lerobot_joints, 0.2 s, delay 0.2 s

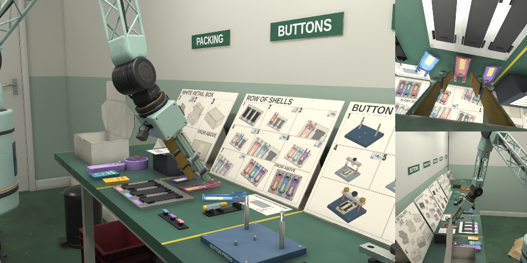R joints 59 49 117 98 29 25, 567 -568 847, 55 2 -84, -4 100 0, 60. Torso joints 160. Camera -4 -1572 1142, 49 86 -15, 87 -50 0
{"j1.pos": 58.6, "j2.pos": 49.4, "j3.pos": 117.3, "j4.pos": 97.8, "j5.pos": 29.0, "j6.pos": 24.6, "grip.pos": 34, "t1.pos": 159.9}

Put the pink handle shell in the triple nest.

{"j1.pos": 58.7, "j2.pos": 50.8, "j3.pos": 117.0, "j4.pos": 100.0, "j5.pos": 29.2, "j6.pos": 22.0, "grip.pos": 34, "t1.pos": 159.9}
